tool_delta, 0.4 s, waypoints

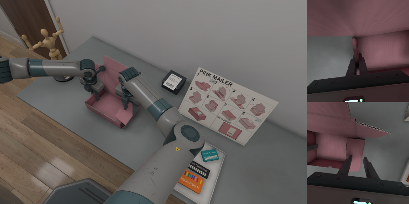R -43 802 459, 0 100 0, 86 0 -51, 45. L -253 901 587, -1 100 1, 86 1 -51, 9. Base. Camera 918, 8 84 54, 100 -10 0

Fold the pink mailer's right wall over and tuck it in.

R501483526501500500529 L499501510502500500491 B500500500
